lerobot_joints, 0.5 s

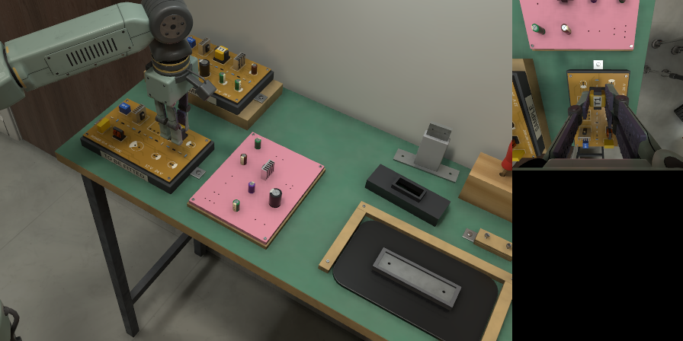R joints -69 104 79 90 75 100 54, 718 201 961, 0 0 -100, -98 -22 0, 24. Torso joints 618. Camera 250 -435 1728, 49 45 -75, 71 -71 4
{"j1.pos": -69.2, "j2.pos": 104.5, "j3.pos": 79.3, "j4.pos": 90.0, "j5.pos": 75.0, "j6.pos": 100.3, "j7.pos": 54.0, "grip.pos": 20, "t1.pos": 618.5}

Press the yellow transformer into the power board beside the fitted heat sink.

{"j1.pos": -70.3, "j2.pos": 101.9, "j3.pos": 82.5, "j4.pos": 79.8, "j5.pos": 79.7, "j6.pos": 99.3, "j7.pos": 66.6, "grip.pos": 11, "t1.pos": 618.5}
